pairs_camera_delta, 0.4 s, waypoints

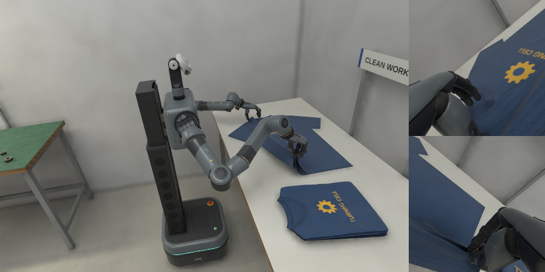R 447 85 1199, 10 85 51, 99 -16 7, 0, tips 15 38 123, 24 50 125, 6 51 124, -13 48 121. L 354 -134 1750, 34 79 51, -93 35 7, 58, tips 17 -9 124, 27 -84 125, 6 -84 125, -16 -84 121. Base. Camera 1655, -11 -86 -51

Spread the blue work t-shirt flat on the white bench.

R: position x=+0 y=+0 z=+0 thumb thumb_x=+6 thumb_y=+34 thumb_z=-18 index index_x=-2 index_y=-21 index_z=-11 middle middle_x=+0 middle_y=-10 middle_z=-6 ring ring_x=+0 ring_y=+0 ring_z=+0 | L: position x=+1 y=+12 z=+8 grip=+1 thumb thumb_x=+0 thumb_y=+0 thumb_z=+0 index index_x=+0 index_y=+0 index_z=+0 middle middle_x=+0 middle_y=+0 middle_z=+0 ring ring_x=+0 ring_y=+0 ring_z=+0 | base forward=+0 left=+0 turn_left=+0.0
